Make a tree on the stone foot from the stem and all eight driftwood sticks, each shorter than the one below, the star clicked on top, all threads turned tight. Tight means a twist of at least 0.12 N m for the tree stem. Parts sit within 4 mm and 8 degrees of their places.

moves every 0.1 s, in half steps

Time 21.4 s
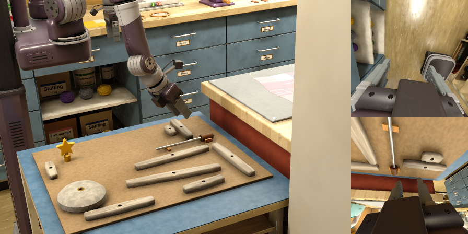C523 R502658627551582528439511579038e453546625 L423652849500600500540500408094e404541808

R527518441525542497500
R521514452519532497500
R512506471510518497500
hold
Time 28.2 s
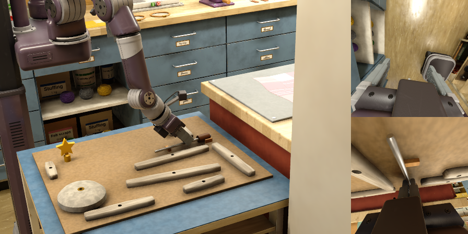C523 R504675615556577531452500588007e455565613 L423652848500600500540500408094e404541808

R493442493496498499500
R478430469482490501500
R461434444467482505500
R450446422458476510500
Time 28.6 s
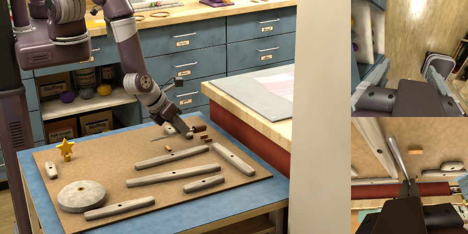C523 R500662609553581524447510584007e451552614 L423652849500600500540500408094e404541807

R446460414456472514500
R442468411457468518500
R442468411459464520500
R442466411462462523500
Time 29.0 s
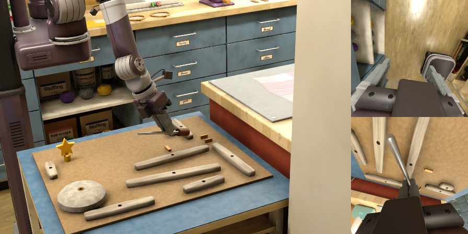C523 R489655592540591509428525564007e446541612 L423652848500600500540500408094e404541808

R442466413464462525500
R441468415468462528500
R441468415470460528500
R441468415474458529500
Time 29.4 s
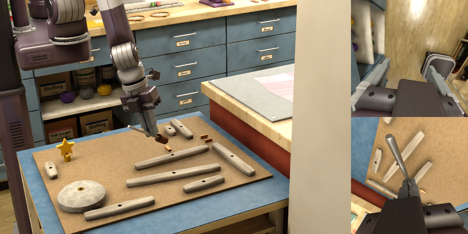C523 R477649575522598496409522535007e445533607 L423652848500600500540500408094e404541808

R439468419474458529500
R430470425467462520500
R422474434460464509500
R419478444459468502500
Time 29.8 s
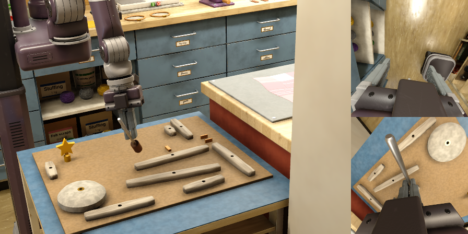C523 R463643560512597478401513505007e439528604 L423652848500600500540500408094e404541808

R424480453459472502500
R431482458463476505500
R435484462465480507500
R438486465466482509500
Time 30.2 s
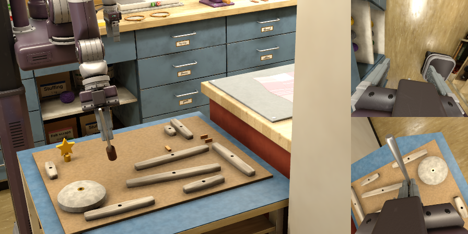C523 R449640551515588456402509484007e430527606 L423652848500600500540500408094e404541807

R444490470473478506500
R451496475481468503500
R456502480486460498500
R462508484487454492500
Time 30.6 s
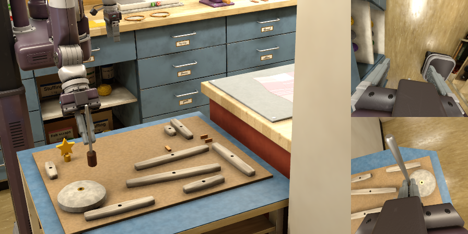C523 R439639546524581447408503462007e421528603 L423652849500600500540500408094e404541808

R465512489488450488500
R469512492482450485500
R471512492476454484500
R477520495478464487500
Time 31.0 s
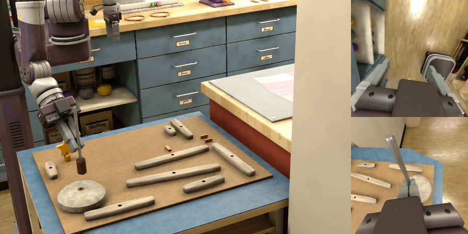C523 R433641544547573450424504435007e406536595 L423651848500600500540500408094e404541808

R484526496481476491500
R492520499488488496500
hold
hold
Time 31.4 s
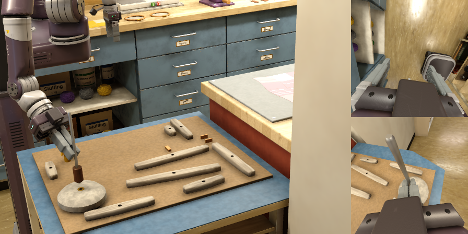C523 R430646543558564450435500424007e400543592 L423651848500600500540500408094e404541808

hold
hold
hold
R502498498
hold
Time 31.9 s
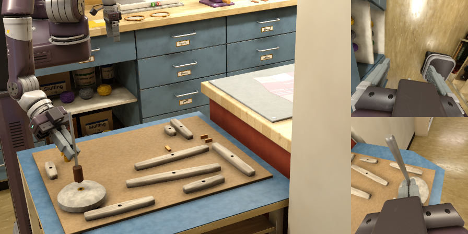C523 R431646543558564450435500424007e400543592 L423651848500600500540500408094e404541808

hold
hold
R500502500
R500506498
R502510498
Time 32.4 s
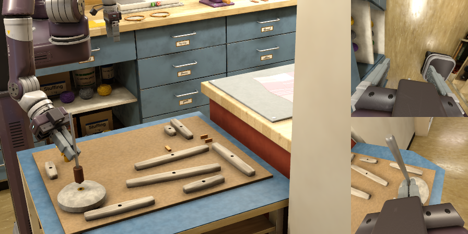C523 R431646542558564450435500424007e400543592 L423652848500600500540500408094e404541808

R502510498
R502510498
R500510500
R500510502
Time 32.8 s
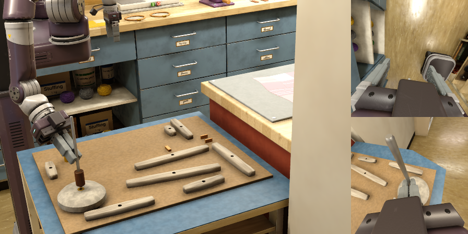C523 R431649542558564450435500424007e401546591 L423651848500600500540500408094e404541808

R500508502
R500506500
R500504500
R500504500
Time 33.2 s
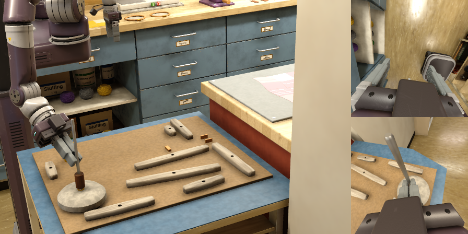C523 R431650542558564450435500424007e401547591 L423651848500600500540500408094e404541808

R500506500
R500498500
hold
hold
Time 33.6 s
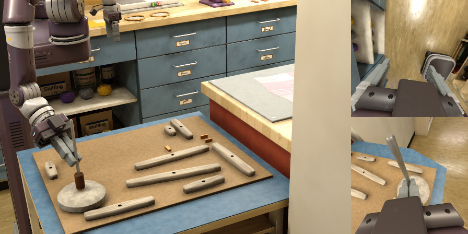C523 R431650542558564450435500424007e400547591 L423651848500600500540500408094e404541808

hold
hold
hold
R502498498500516500500
R502498498500530500500
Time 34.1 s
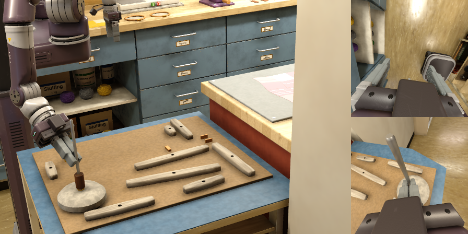C523 R431650542556564447432500427007e401547591 L423651848500600500540500408094e404541808

R504498499500538500500
R504498499500538498500
R504498499500538498500
R504498499500538498500
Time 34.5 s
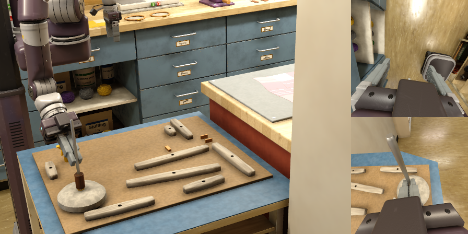C523 R431651542539564434414499448007e409546594 L423651848500600500540500408094e404541807

R503500496500538498500
R503498496500538500500
R504498499500540500500
R505498497500536500500
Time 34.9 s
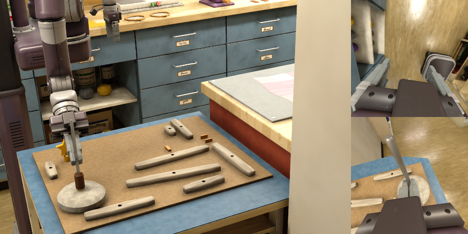C523 R431650542519564426403499474007e419545596 L423652848500600500540500408094e404541808

R502496498500522498500
hold
R502494498498502498500
hold
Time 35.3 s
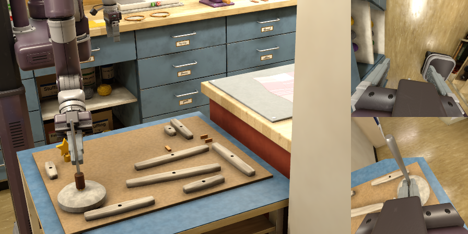C523 R431650543512565425401500484007e422545597 L423651848500600500540500408094e404541808

R500494498
hold
R500498500500500500500
hold
hold
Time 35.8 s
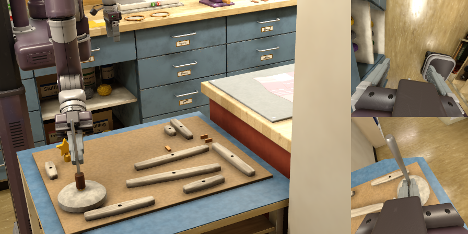C523 R431650543512565425401499484007e423545597 L423652848500600500540500408094e404541808

hold
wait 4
R500498500500500500521
hold
R500498500
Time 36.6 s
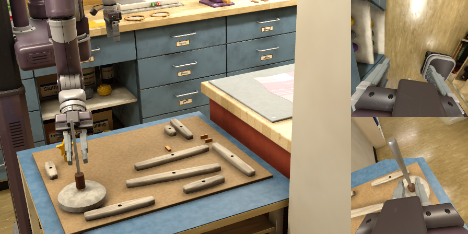C523 R431650542511565425401499484028e423545597 L423652848500600500540500408094e404541808

R500498500498498498500
hold
R498490498512500502500
R499472496529500506500
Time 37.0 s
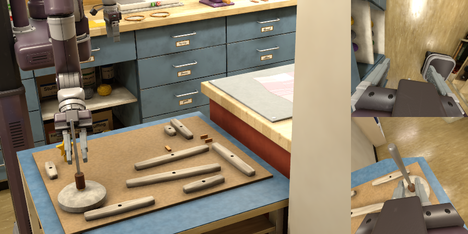C523 R431649542512568428401500484028e422543597 L423652848500600500540500408094e404541808

R499458496543500508500
R496452497549500509500
R496452499551500509500
R496454499553500512500
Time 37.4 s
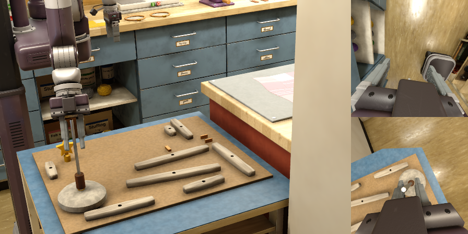C523 R431639542508589455401500484028e421528600 L423652849500600500540500408094e404541808

R498456500553500512500
R498458502553500510500
R497460504551500509500
R497464504545500508500
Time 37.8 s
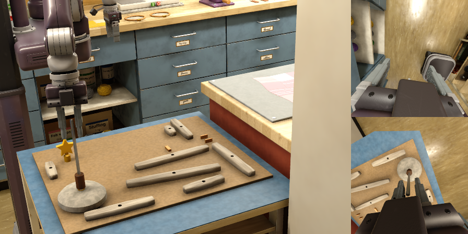C523 R431631542502599489401500483028e422525598 L423652848500600500540500408094e404541808

R498474502533502507500
hold
hold
R500498502
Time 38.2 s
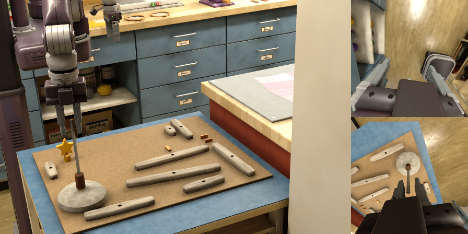C523 R431629542500600500401500484028e423527595 L423651848500600500540500408094e404541808

hold
R500500500500468500500
R500500500500420500500
R500500500502386500500
